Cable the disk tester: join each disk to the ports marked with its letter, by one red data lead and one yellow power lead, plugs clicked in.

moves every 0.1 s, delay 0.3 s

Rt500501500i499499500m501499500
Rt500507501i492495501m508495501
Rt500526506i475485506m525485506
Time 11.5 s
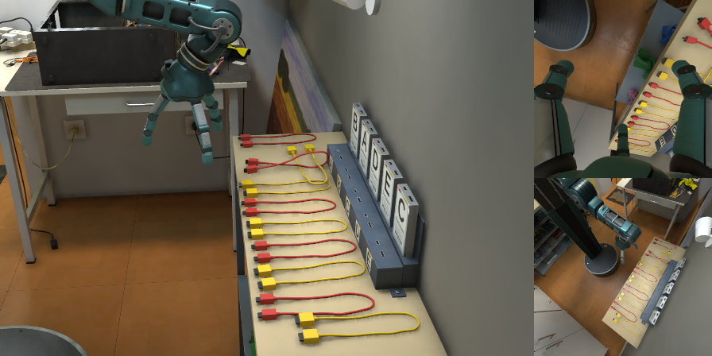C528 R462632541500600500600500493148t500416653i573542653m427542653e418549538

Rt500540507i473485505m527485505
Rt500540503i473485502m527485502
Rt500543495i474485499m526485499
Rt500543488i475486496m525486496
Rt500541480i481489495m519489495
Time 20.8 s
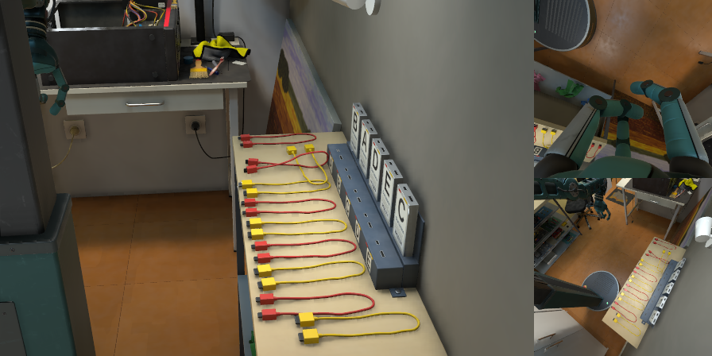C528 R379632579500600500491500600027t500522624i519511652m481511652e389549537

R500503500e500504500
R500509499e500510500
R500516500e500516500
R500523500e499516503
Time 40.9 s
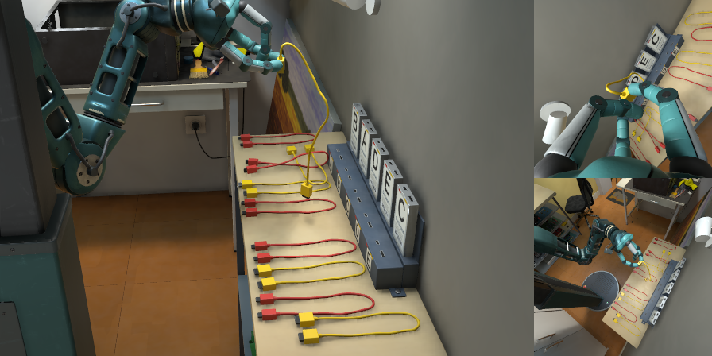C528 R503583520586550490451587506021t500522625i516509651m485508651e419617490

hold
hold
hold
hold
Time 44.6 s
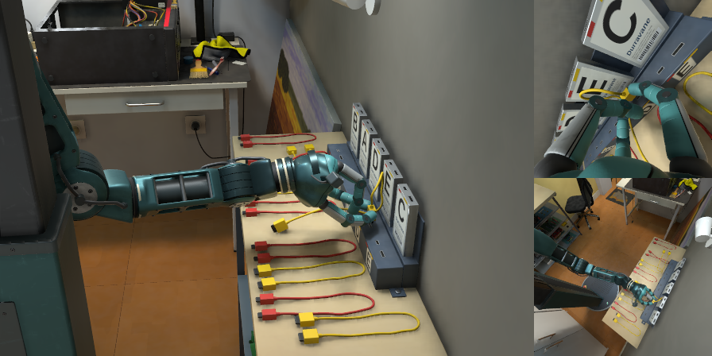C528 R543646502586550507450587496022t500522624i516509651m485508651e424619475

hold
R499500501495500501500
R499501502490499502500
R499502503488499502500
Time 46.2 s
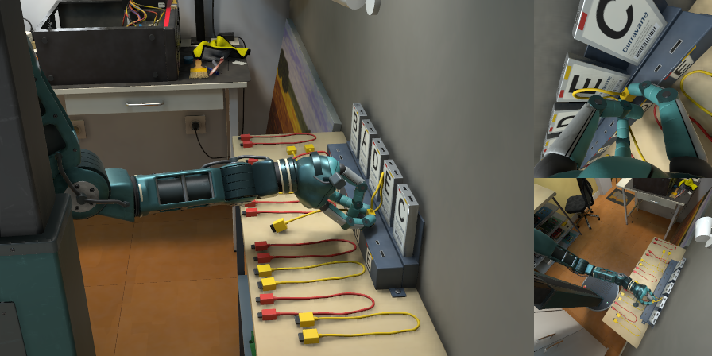C528 R543648503584554507447584494021t500522624i516509651m486508651e425619475

R503513501499499501500
R503513501
R501513501
R499513501
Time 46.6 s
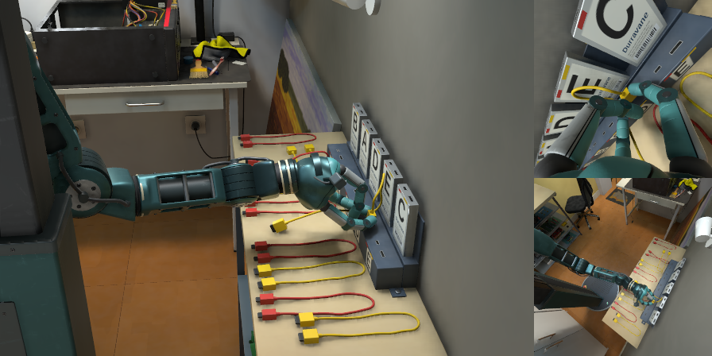C528 R544649503584553505447585492021t500522624i516509651m486508651e426618476

R497513500
hold
R499513501
R502513501
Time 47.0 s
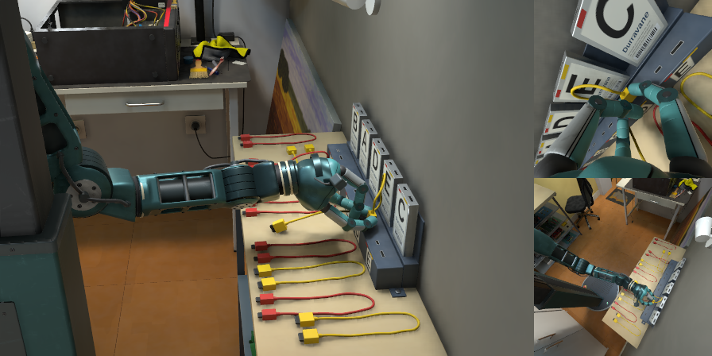C528 R544649503585553506448585492021t500522625i516509651m486508651e426618476

R504513501
R504513501
hold
R502510501
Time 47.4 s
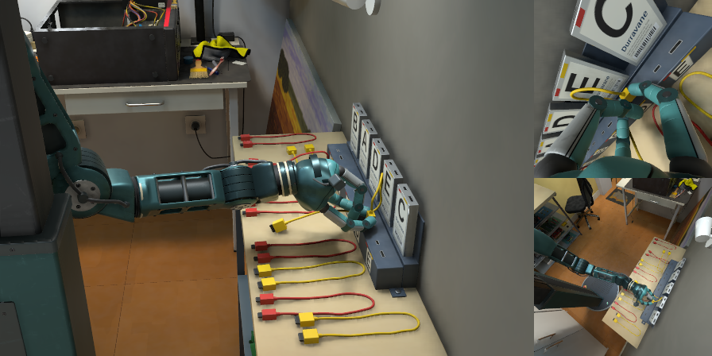C528 R543650503585553506447585492021t500522624i516509651m486508651e426618475

R501510500
R501507500
R501505501
R501502501
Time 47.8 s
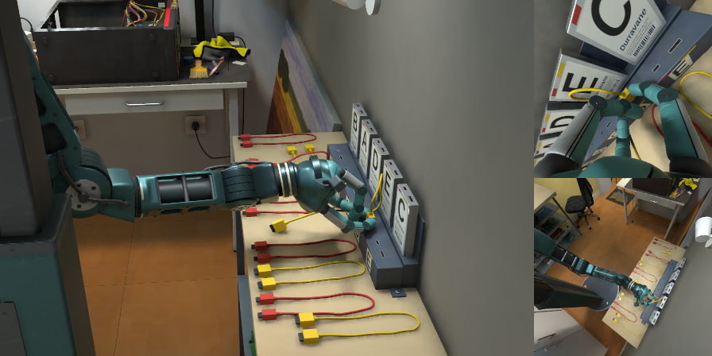C528 R543650503585553506447585491021t500522625i516509651m486508650e426618476

R500500500
hold
hold
Ri496498497m504498497
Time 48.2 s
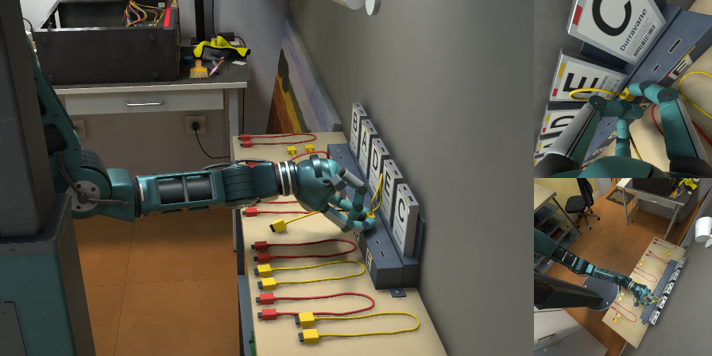C528 R543650503584554506446584491021t500522624i516509651m486508651e426619475

Ri513507499m489507498
Ri511506498
Ri512507498m489506497
Ri503502501m495503501
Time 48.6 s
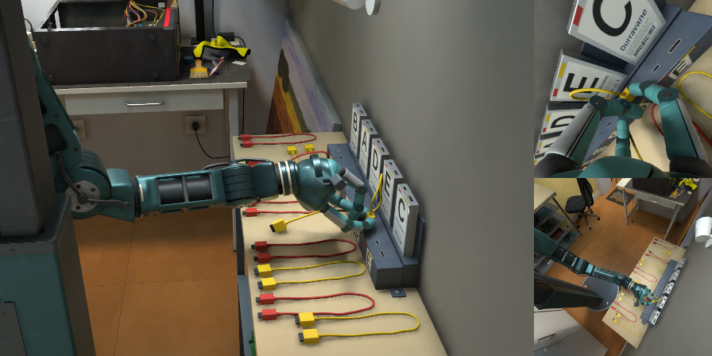C528 R543650503584554506446584491023t500522625i517510651m485509651e425619475

Ri497498503m500500503
Ri495497503m503498504
Ri495497502
hold
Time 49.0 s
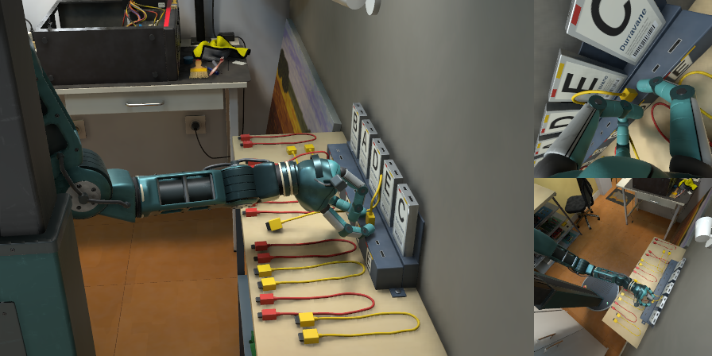C528 R543650502584554506446584491039t500522624i528516650m474515649e425619475

hold
hold
hold
R498499500
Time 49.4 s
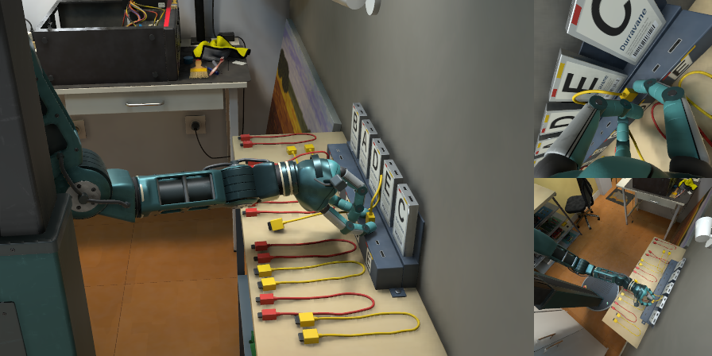C528 R543650503584554506446584491033t500522624i523513653m478513652e425619475

R496497500500501500500
R492494501500505502500
R489490502501508504500
R487488505502511507500
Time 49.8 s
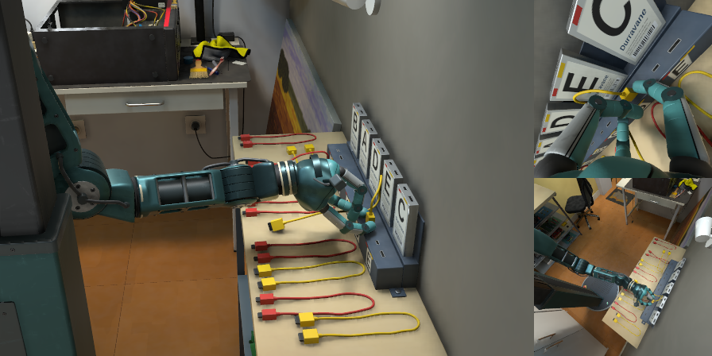C528 R543650503584554506446584491032t500522625i522513653m478513652e425619475

R488487506502513509500
R488488508502514512500
R488489510502514514500
R487490511502512516500
